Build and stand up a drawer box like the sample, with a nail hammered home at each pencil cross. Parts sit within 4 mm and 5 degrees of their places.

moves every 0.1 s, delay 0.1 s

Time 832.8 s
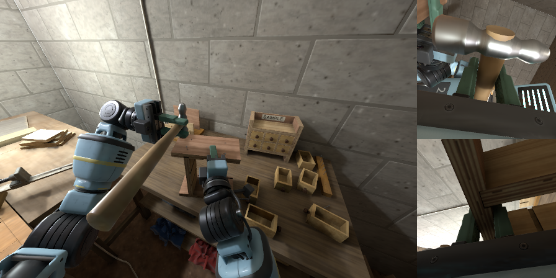C534 R500572344494498600497600502018e545625250 L483546330595502469505400507024e418588285 E496535

hold
L501504499501500499500
L502509498501500498500
L502511498501500497500
L501510498502500498500
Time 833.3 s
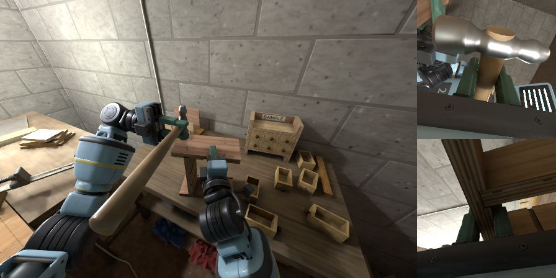C534 R500572344494498600497600502018e545625250 L483548329595501468503400506024e419591284 E496535

L501510498502500498500
L501510498502500498500
L501506499
hold
L500500501
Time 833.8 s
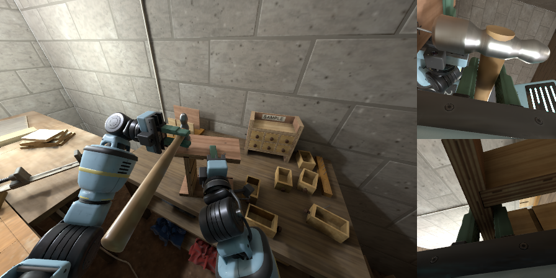C534 R500572344494498600497600502018e545625250 L484553328595499468500400503024e420594282 E496535

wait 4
L500500501
hold
hold
hold
L500500501
L500502501
hold
L500502500
